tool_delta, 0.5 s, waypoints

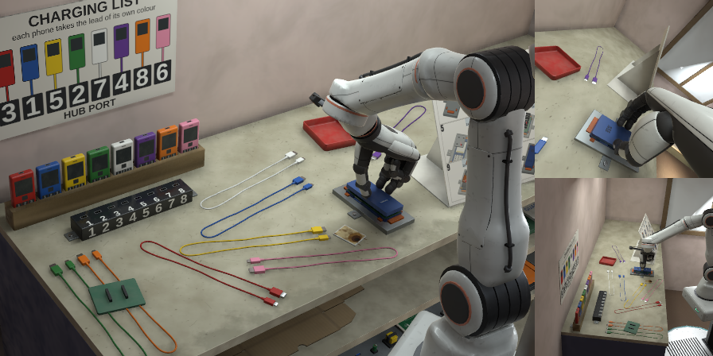R 323 1084 1567, 1 100 0, 82 -1 57, 31, tips 21 43 175, 33 92 177, 9 97 177, -14 61 80, -31 60 72. Camera 1139, 5 57 82, 100 -8 0

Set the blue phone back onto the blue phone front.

R500499503500500500485t501510498i500496499m500493498r500500500l501500500
